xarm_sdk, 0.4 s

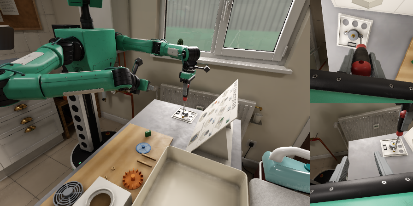R 539 -219 234, 11 88 -46, 99 -12 1, 56. L 724 -71 177, 1 0 -100, -20 -98 0, 33. Base. Camera 810 -886 525, -28 84 -47, 94 33 3
right.set_servo_cartesian([538.5, -218.5, 234.0, 179.3, -62.7, 83.6])
right.set_gripper_position(436)
left.set_servo_cartesian([724.3, -71.1, 177.1, -179.9, -0.4, -11.5])
left.set_gripper_position(253)
base.move(0.0, 0.0, 0.0)

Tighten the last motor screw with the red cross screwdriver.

right.set_servo_cartesian([538.8, -218.6, 233.9, 179.4, -62.7, 83.5])
left.set_servo_cartesian([725.4, -69.8, 174.9, -180.1, -0.2, -62.6])
left.set_gripper_position(1)
